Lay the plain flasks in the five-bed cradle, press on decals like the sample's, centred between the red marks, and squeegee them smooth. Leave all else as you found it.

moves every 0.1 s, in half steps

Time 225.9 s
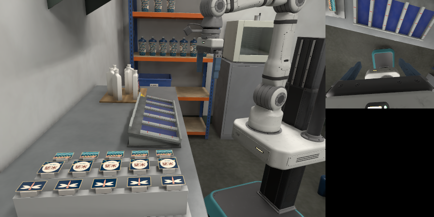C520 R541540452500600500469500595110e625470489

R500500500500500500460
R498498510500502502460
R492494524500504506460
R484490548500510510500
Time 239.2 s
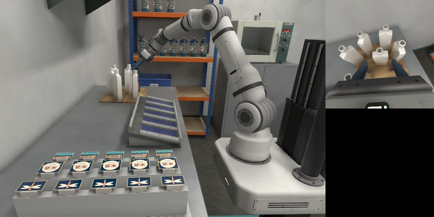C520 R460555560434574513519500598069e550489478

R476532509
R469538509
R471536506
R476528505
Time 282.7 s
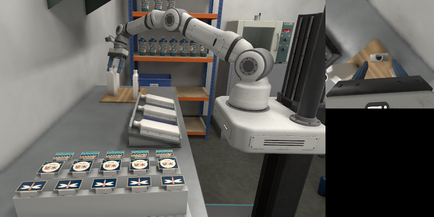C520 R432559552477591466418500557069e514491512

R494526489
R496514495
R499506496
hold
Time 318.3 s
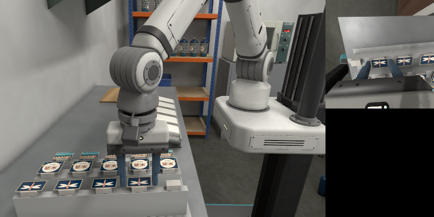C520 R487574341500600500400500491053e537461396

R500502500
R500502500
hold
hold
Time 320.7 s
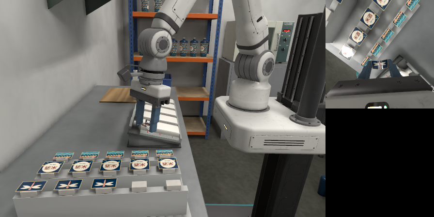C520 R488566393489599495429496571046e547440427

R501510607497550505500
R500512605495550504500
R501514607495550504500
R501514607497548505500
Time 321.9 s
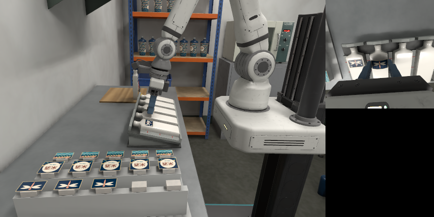C520 R489573441479598500499500600046e548436447

hold
R499506498
R497510499
R497514499
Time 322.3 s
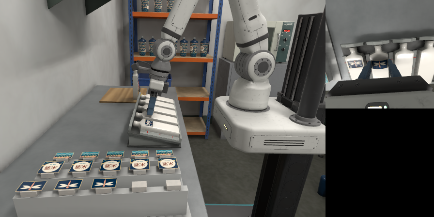C520 R488574441479598500499500600046e547436446

R497514499
R499512498
R497508499500500500511
hold
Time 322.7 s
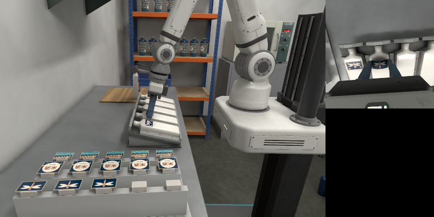C520 R488576440479598500499500600046e544438446

hold
hold
hold
hold
hold
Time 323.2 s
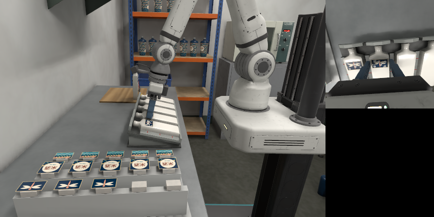C520 R488576440479598500499500600056e544438446

hold
hold
hold
R502492499
R503482495500496500500
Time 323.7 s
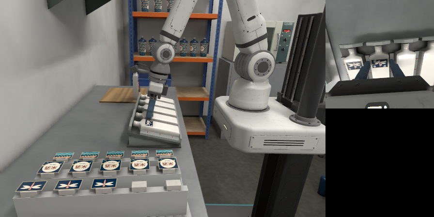C520 R488575440479598500499500600057e544438446

R501474479502488499500
R499470456501480497500
R491472425503468497500
R484478404505456496500
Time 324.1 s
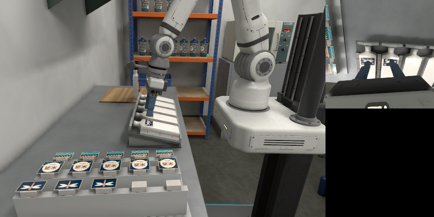C520 R487569429481598498480498598057e549436443

R481482390504450494500
R480484385504448494500
R480484385504446494500
R480484385504446494500
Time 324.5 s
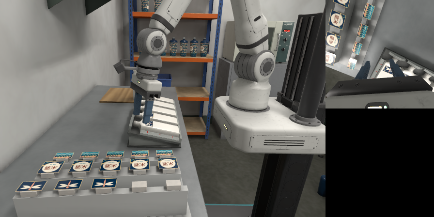C520 R482566404486599496443495582057e546438434

R480488387504448494500
R481492388504448494500
R481496388503448495500
R481502390503450495500
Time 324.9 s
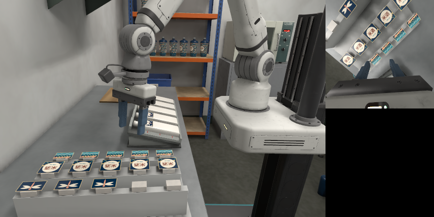C520 R478564380492600496416496555057e541444422

R481504395503450497500
R481506395505450496500
R481506395505450496500
R481506395504452494500
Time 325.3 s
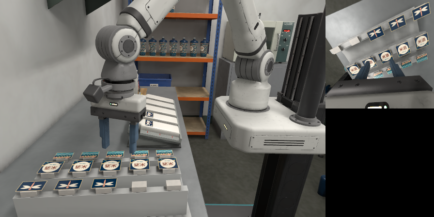C520 R474565357497600498402497520057e535453409

R483506401503454495500
R486506410503458497500
R489504434501468497500
R492502456501480497500
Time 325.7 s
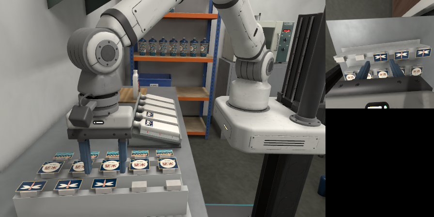C520 R471566340500600500400500492057e530465398

R496500480500490500500
hold
hold
hold
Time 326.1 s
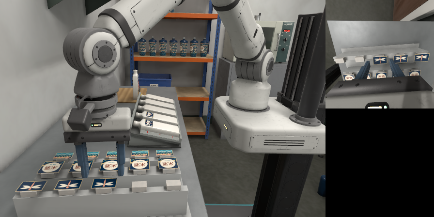C520 R470566339500600500401500489057e529467396

R498506501500502500495
R499512503
R499520503500502500500
R499524503
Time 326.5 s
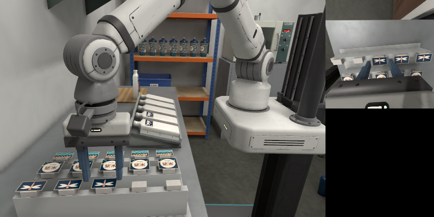C520 R470569339500600500400500490052e529467396

R501522502498502501500
R501518502
R501512502
R500510500500500500494
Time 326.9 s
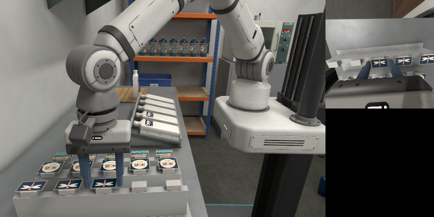C520 R470573339500600500400500491052e528469395

hold
R500502500
R500502500
hold
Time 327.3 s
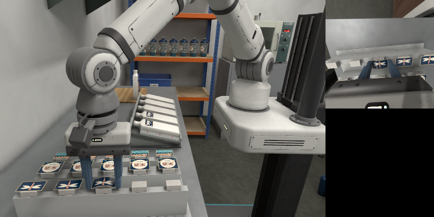C520 R470574339500600500400500491046e528469395

hold
R500498500
hold
R500498500
R500498500
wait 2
R501490502
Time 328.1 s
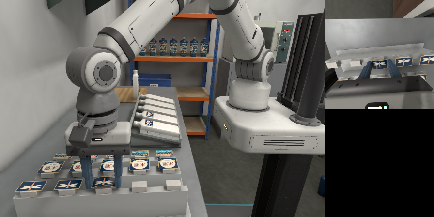C520 R470574339500600500400500491046e528469395

R502482506500502500500
R503476522500512500500
R505474542498524501500
R510480570497536503500
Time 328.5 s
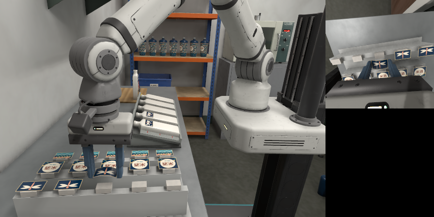C520 R470569344499600499400499500046e529464399

R514490594496544506500
R516496608495546504500
R518498614495546504500
R517498617497544503500
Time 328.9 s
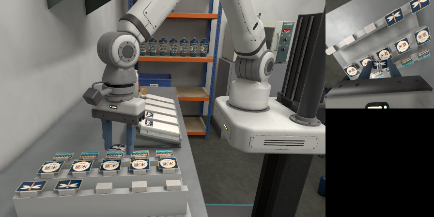C520 R474568366495600496406497533046e534452412

R517498618497540503500
R518498620497540503500
R518498620497540503500
R518498620497540503500
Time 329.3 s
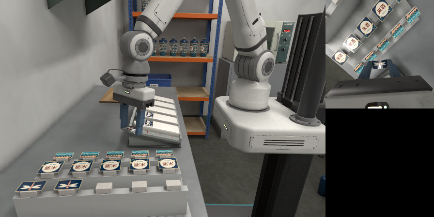C520 R478568392491599495420496560046e539443426

R518500620497540503500
R518500620497540505500
R518498620497540505500
R518498620497540503500
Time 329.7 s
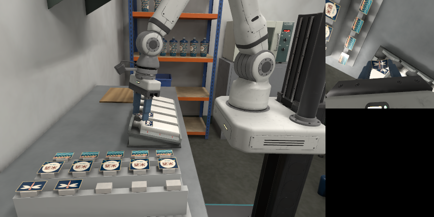C520 R482568418486599495442496581046e545438438

R516500621497540503500
R515506619497542503500
R517510617497544503500
R514514609497546503500
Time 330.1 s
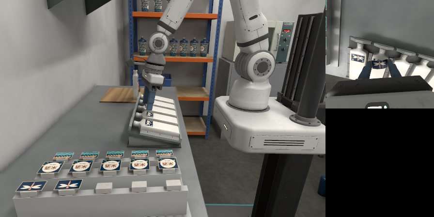C520 R486569443482598496470499596046e549436449

R512518597497546503500
R509518573499536503500
R505512549501524502500
R501506523501512502500
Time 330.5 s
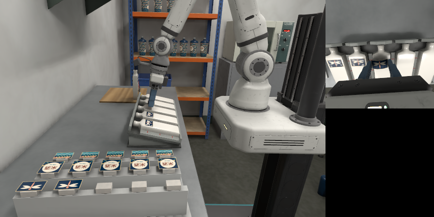C520 R489572459480598499497500600046e548436455

R501502508500504500500
hold
hold
R499504498
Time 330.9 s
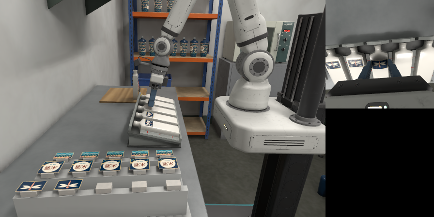C520 R489573460480598499499500600046e548436455

R499510498
R497514499
R497514499
R497512499501500502500
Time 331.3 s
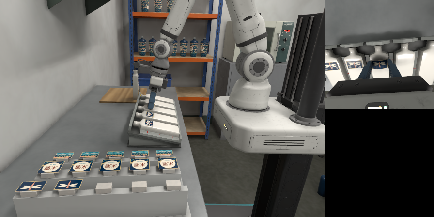C520 R488575460480598499499500600046e545437455

R497508499501500502511
hold
R500502500
hold
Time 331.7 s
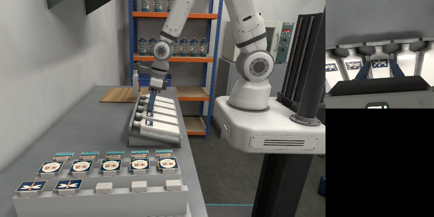C520 R488576460479598500499500600057e544438455

hold
hold
R502492499
R503482495500498500500
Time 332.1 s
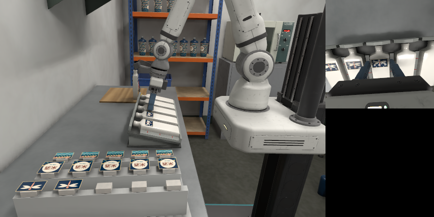C520 R488575460479598500499500600057e544437455

R500472481502490499500
R494466462503480497500
R484466436503468497500
R476470413503458497500
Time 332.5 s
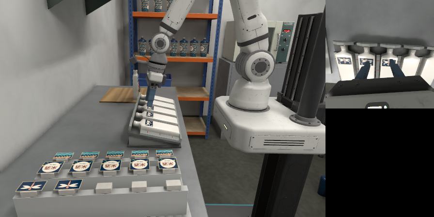C520 R486569449481598498481498598057e550435452

R472480400504454494500
R470486394504456494500
R469494390503460497500
R468498388503462497500
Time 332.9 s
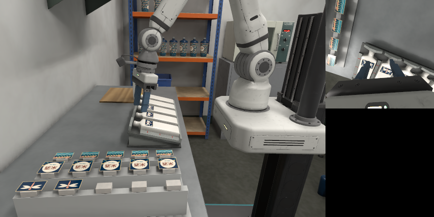C520 R479566427485599497451495587057e547437443

R468500388503462497500
R468502386501462497500
R468502388501464497500
R468500388503464497500
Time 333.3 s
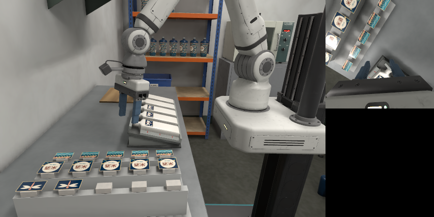C520 R472566403489599496429495570057e540442432

R468500388503464497500
R468502388503464495500
R469502390503462495500
R467500391501462497500
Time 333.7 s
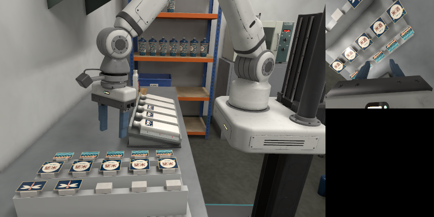C520 R465566379493600496412496547057e532450420

R469500390501464497500
R469500390503464497500
R469502390503460497500
R470502394503456497500
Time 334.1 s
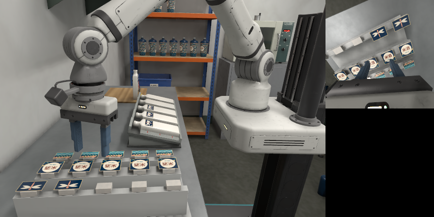C520 R458566355497600498402497520057e526462407

R473500404503456497500
R474500414503458497500
R481500435501468497500
R488500458501478497500
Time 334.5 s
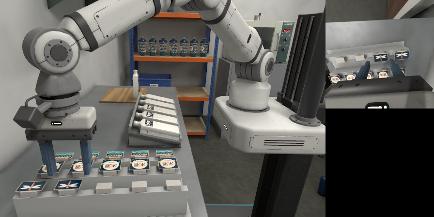C520 R453566339500600500400500492057e520476396

R494498481
hold
hold
hold
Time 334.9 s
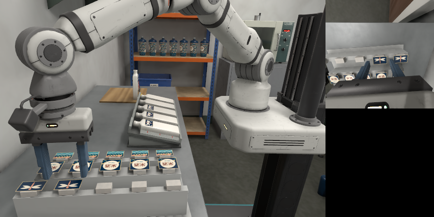C520 R453566337500600500401500490057e520479394

R500506500500500500495
R501512502
R499520504501502502500
R499524504
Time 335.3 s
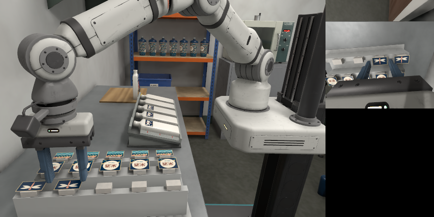C520 R453569338500600500400500490052e519480394

R501524502
R500520500
R500512500
R500508500498500501494
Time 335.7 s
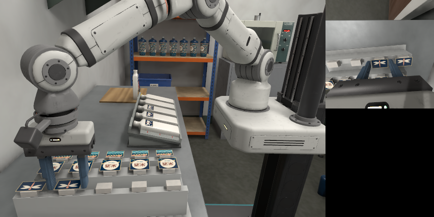C520 R452573338499600500400499490052e519481393

hold
R500502500
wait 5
R500498500
hold
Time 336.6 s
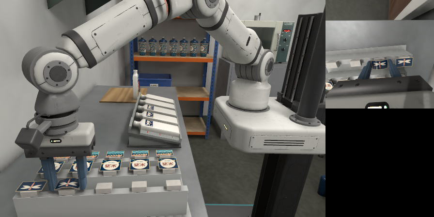C520 R452574338499600500400499490046e519481393

hold
hold
R501490502500502500500
R504480507500504500500
R510474524500510500500
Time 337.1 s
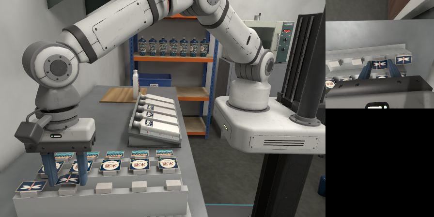C520 R453571339499600500400499493046e519480394

R519474546498520501500
R528480575497532503500
R538486597495542504500
R541490609495548504500
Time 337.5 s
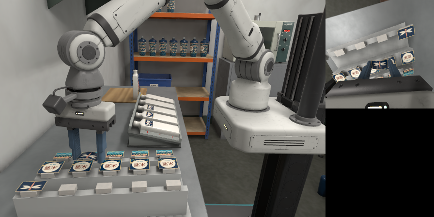C520 R460567356496600497402497519046e525465404

R543492612495550504500
R543496612497550503500
R543496614497550503500
R543494614497550503500
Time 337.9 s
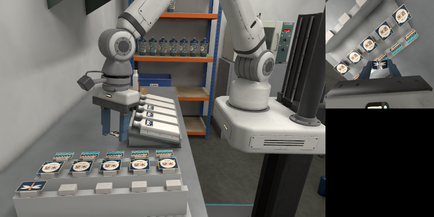C520 R469567380492600495416496554046e533450418

R545494614495548504500
R545494614495548504500
R543496612497548503500
R537498614497546503500
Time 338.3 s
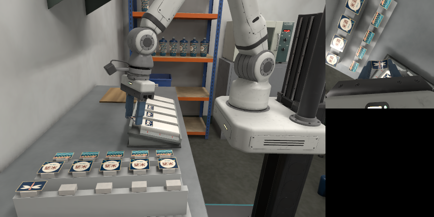C520 R479566405487599495440496580046e542441431

R531500614497542503500
R524504614499534503500
R517508612499528503500
R511512612499526503500
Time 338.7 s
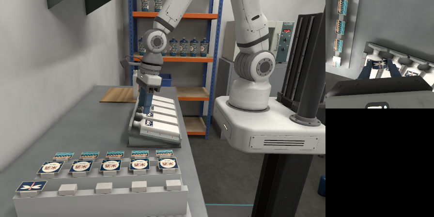C520 R484567429483599496463497593046e548436442

R509512613498524501500
R509512613498522501500
R509512613499524503500
R510512615501524502500
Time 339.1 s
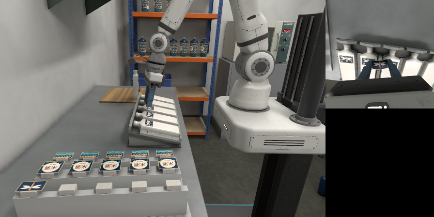C520 R486570453481598497480499598046e549436451

R509512613501522502500
R508512609498522501500
R507510601498520501500
R504508577501516502500
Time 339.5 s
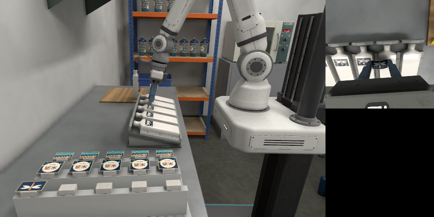C520 R489572475480598499496501600046e548436461

R501506550501510502500
R499504523
R499502509
hold
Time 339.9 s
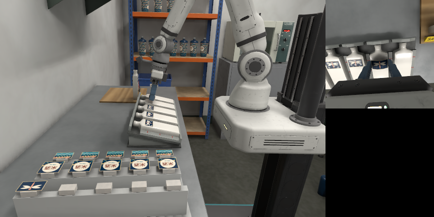C520 R489573480480598499499501600046e547437464

hold
R499504498
R497508499
R497512499
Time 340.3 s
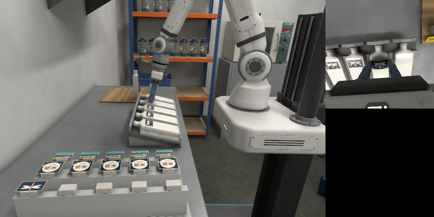C520 R488574480480598499499500600046e546437464

R497514499502498499500
R497512499
R497508499501500502511
R500504500
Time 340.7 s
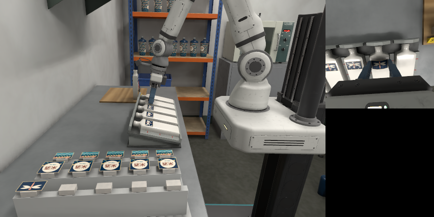C520 R488576479479598500498500600046e544439465

R503502501500500500500
hold
R498500501
hold
hold
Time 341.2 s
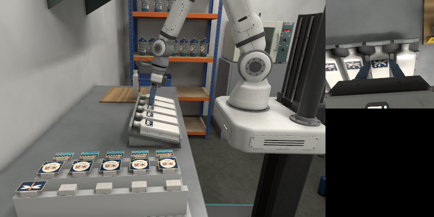C520 R488576480479598500498500600057e543439465

hold
R502490499
R502480493500498500500
R496470476502488499500
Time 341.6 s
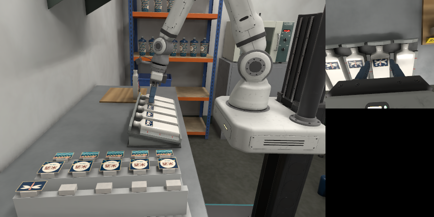C520 R488574478479598500497499600057e545438464

R488466451501478497500
R475468424503468497500
R466472402505460496500
R460480389505458496500
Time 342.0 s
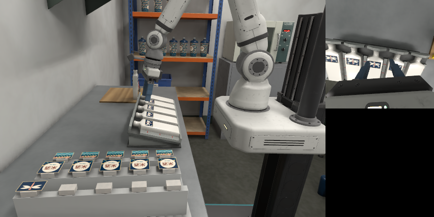C520 R482567461482598498472496596057e548436457

R458488383503460495500
R458494383501462496500
R458498383501464497500
R458500383503466497500
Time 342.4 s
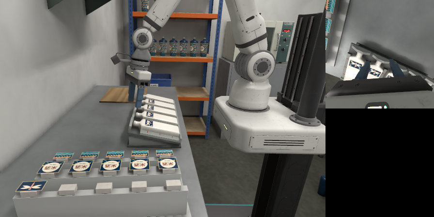C520 R473566436486599497446495584057e543438447

R457502381503468497500
R456502382501468497500
R456502384501468497500
R458502383501468497500
